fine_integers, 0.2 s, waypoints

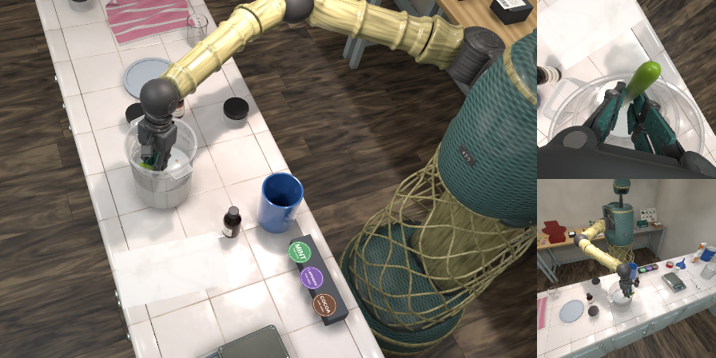R 960 -299 178, 11 7 -99, 57 -82 0, 15. Camera 1169 493 1359, -33 -46 -83, -90 42 12
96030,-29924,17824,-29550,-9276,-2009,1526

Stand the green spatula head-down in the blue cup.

95330,-33007,19504,-28967,-9170,-4334,0
